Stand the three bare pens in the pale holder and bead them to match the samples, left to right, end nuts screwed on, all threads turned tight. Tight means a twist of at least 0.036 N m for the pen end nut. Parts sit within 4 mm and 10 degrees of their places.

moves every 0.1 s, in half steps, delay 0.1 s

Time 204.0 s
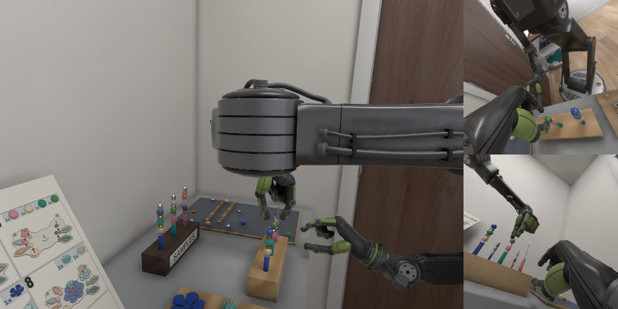C513 R549586410406526520479405523015t515526625i515568625m507543574r490540566l478539560e675588391 L525565396500600500400500494012t515472624i515434626m507456568r490459561l479460555e508510326

Lm500500502l500501503
L502496499r500500502
L502494499m499500502r500500502
L503488500m499500502l500500501
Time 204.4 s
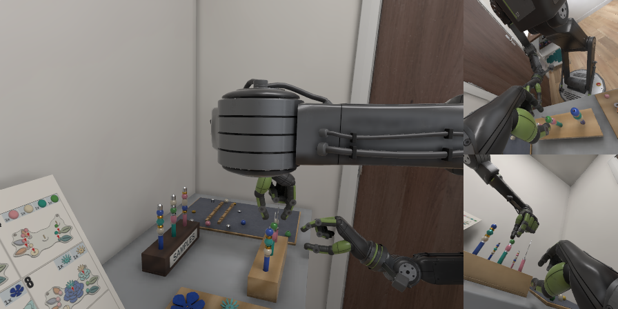C513 R549586410406526520479405523015t515526625i515568625m507543574r490540566l478539560e675588391 L524565396500600500400500494014t515473624i515433626m507456570r490459564l478461558e508510326

L504480499m500500502
L504462499m500500502r500500501
L502452499m500500502
L502460499m500500502
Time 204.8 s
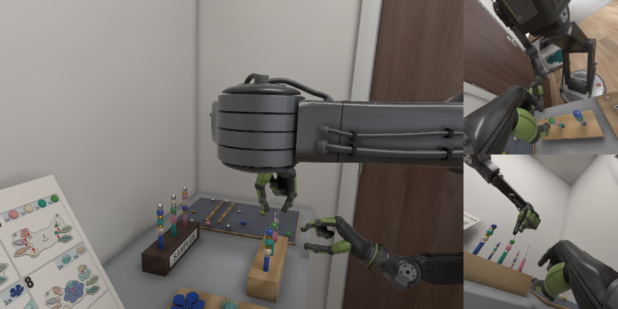C513 R549586410406526520479405523015t515526625i515568625m507543574r490540566l478539560e675588391 L525559396500600500400500494014t515473624i515433626m506457572r490459566l478461559e508509326

L503476500
L503488500
hold
hold
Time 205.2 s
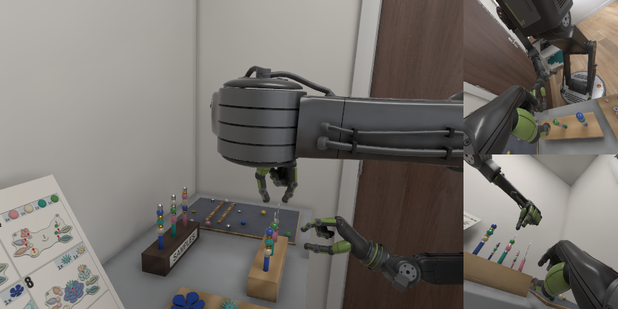C513 R549586410406526520479405523015t515526625i515568625m507543574r490540566l478539560e675588391 L525555396500600500400500494014t515473624i515433626m506457574r490459566l478461559e508508326

hold
Lt500505501i500494501
Lt499517503i499481502
Lt500528501i500469500
Lt500530498i500470497
Lt500523496i501480496
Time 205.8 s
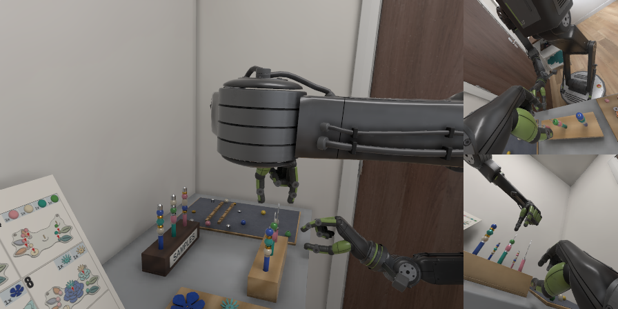C513 R549586410406526520479405523015t515526625i515568625m507543574r490540566l478539560e675588391 L525555396500600500400500494039t515489627i514414628m506457574r490459566l478461559e508508326

hold
hold
hold
hold
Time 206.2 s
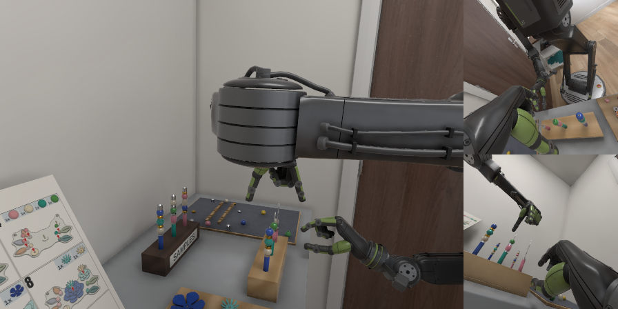C513 R549586410406526520479405523015t515526625i515568625m507543574r490540566l478539560e675588391 L525555396500600500400500494071t515512623i515394624m506457574r490459566l478461559e508508326

hold
L498498518500490500500t500488502i500506502
L495502541500476500500t501484500i500511502e501496522
L491504556500468500500t500484497i500512501e503492528
L489506560501464502500t500489492i500511498
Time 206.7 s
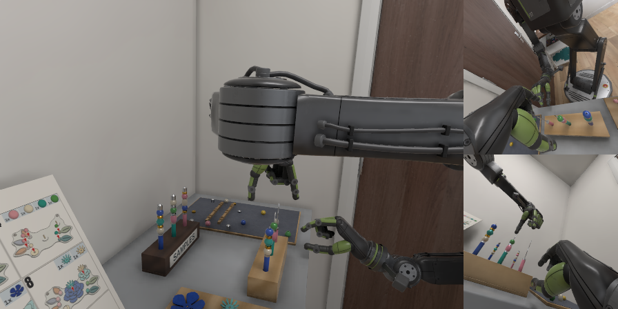C513 R549586410406526520479405523015t515526625i515568625m507543574r490540566l478539560e674587391 L523555401501600500402501482054t515499624i515403626m506457574r490459566l478461559e508507328

L489510560501464502500t501488484i500510491
L491514559501464502500t501491486i501513482
L491518559501462502500t501489490i501511485
L488520558501462502500t501489496i501510491
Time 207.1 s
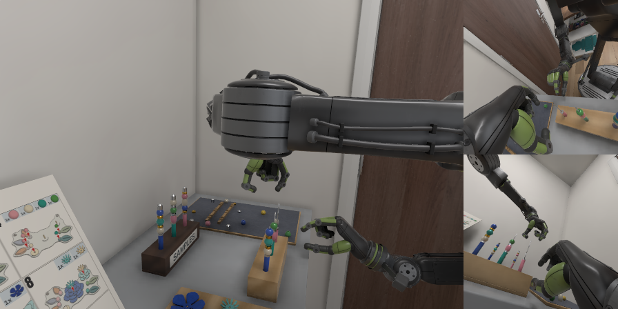C513 R549586410406526520479405523015t515526625i515568625m507543574r490540566l478539560e675588390 L520559415501600500410500456032t516485608i516420613m506457574r490459566l478461559e509508335

L488522558501462502500t501489499i501510498
L489522557501464502500t501491500i501511500
L491524556501464502500t499502499i500501499m500500499r500500499e507506530
L491524556501462502500t499504500i500504500m500500501r500501500e507500530
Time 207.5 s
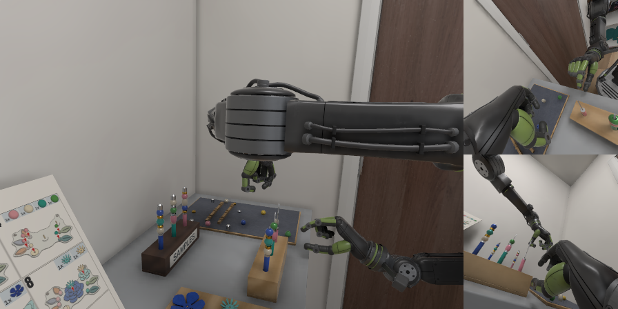C513 R549586410406526520479405523015t515526625i515568625m507543574r490540566l478539560e675588390 L517564428500600500426500433013t517473607i517432608m506457574r490459566l478461559e510510341

L491524556501462502500t499503500i500502499
L491526556501464502500t500501500i501506499m500500499r500500499l501499499
L490528554501464502500t501496500i500502500m499500500r499500500l501500501
L490528554501462502500t501495500
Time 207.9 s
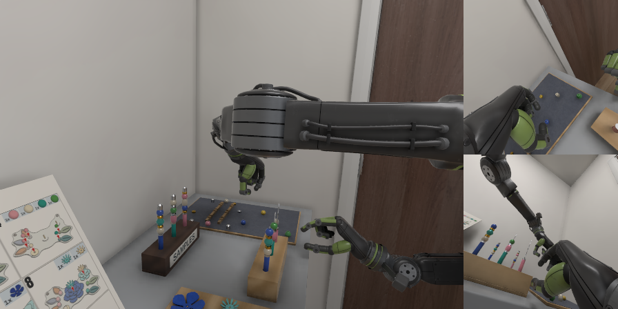C513 R549586410406526520479405523015t515526625i515568625m507543574r490540566l478539560e675588390 L514570440500600500448500415016t516476606i518435607m506457574r490460565l479461559e512511348

L490530554501462502500m500500501r500500501l500500501
L491530553501462502500t500500499i500502500
L491532553501462502500t500499499i500503499m501500497r500500497l500500498
L491532553501464502500t500501500i500501500m500499500r499500500l501500500e527504554
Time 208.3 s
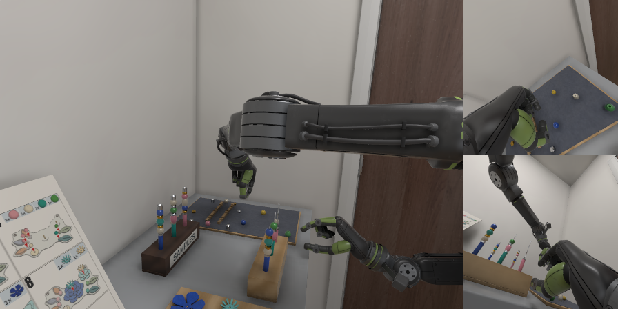C513 R549586410406526520479405523015t515526625i515568625m507543574r490540566l478539560e675588390 L512576451501600500471500404011t517472606i517435608m506457574r490460566l479461560e516513357

L491532553501464502500t501499500i500499500m500500501r500500501l500500501e532506551
L490530551501462502500l500500501e535512559
L490534551500462503500t500499500m500500501
L492530550500464503500
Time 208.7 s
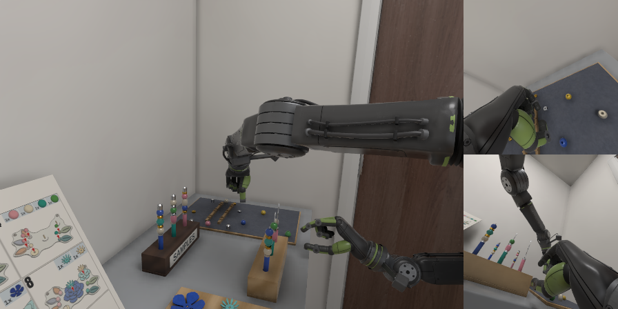C513 R549586410406526520479405523015t515526625i515568625m507543574r490540566l478539560e674588390 L509584464501600500502500400011t518472606i518435608m506457574r490460566l479461560e523515368

L495526541501470502500
L496518528501478502500
L499508513
hold
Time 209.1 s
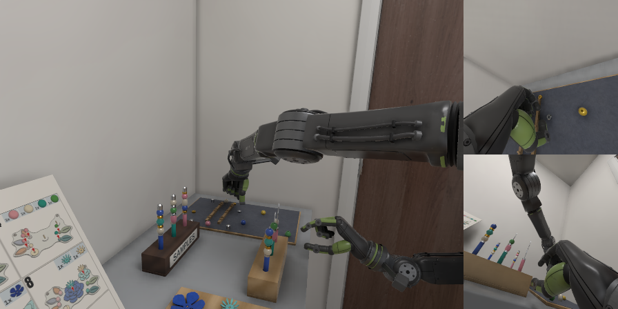C513 R549586410406526520479405523015t515526625i515568625m507543574r490540566l478539560e674587390 L507590473500600500521500402010t517471606i518435608m506457574r490460566l479461560e532520379

hold
hold
hold
hold
L503498498500498500500
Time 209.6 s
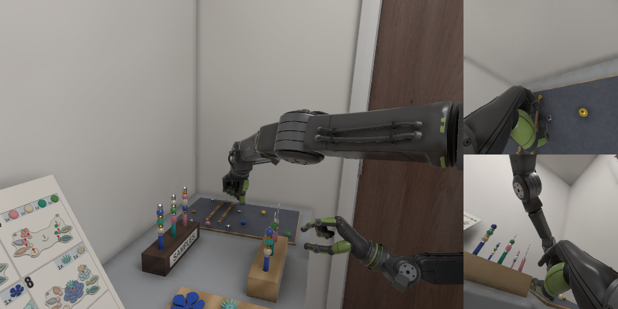C513 R549586410406526520479405523015t515526625i515568625m507543574r490540566l478539560e674587390 L507590473500600500521500402010t517471606i518435608m506457574r490460566l479461560e533520380

hold
L502496496
hold
hold
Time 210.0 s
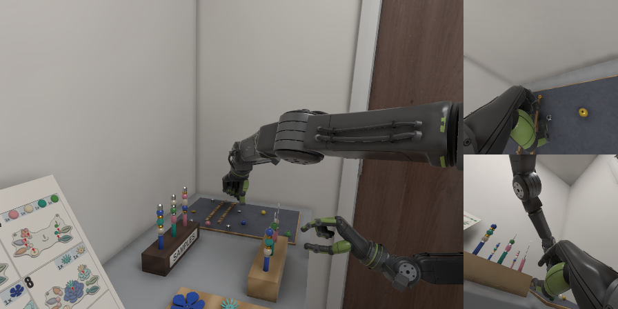C513 R549586410406526520479405523015t515526625i515568625m507543574r490540566l478539560e674587390 L507590472500600500522500403010t517471606i518435608m506457574r490460566l479461560e533520380

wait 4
L502518506
L504538512
L507542507
L506530501
